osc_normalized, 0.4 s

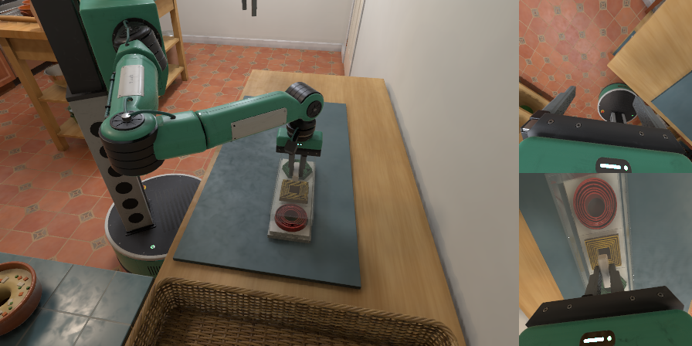R 378 -620 903, 0 0 -100, -85 53 0, 15. L 602 292 1080, 0 0 -100, 0 -100 0, 110. Base. Camera 42 -1161 1448, 29 69 -66, 92 -39 0

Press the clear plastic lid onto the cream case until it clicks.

[-0.031, -0.071, -0.036, -0.005, 0.006, -0.013, 0.99, 0.000, -0.002, 0.001, 0.000, 0.000, 0.000, -1.00, 0.000, 0.000, 0.000]
